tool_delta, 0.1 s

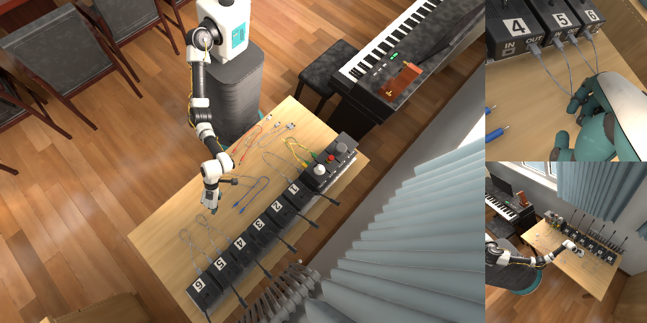R -116 1075 193, 13 99 4, -26 8 -96, 13, tips 18 27 106, 17 67 107, 6 43 74, -10 41 66, -22 39 59. Base. Camera 1199, 0 94 35, 100 0 0

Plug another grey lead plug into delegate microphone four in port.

R530490519499484470501t500501500i500500500m500500500r500499499l501499499 B500500500
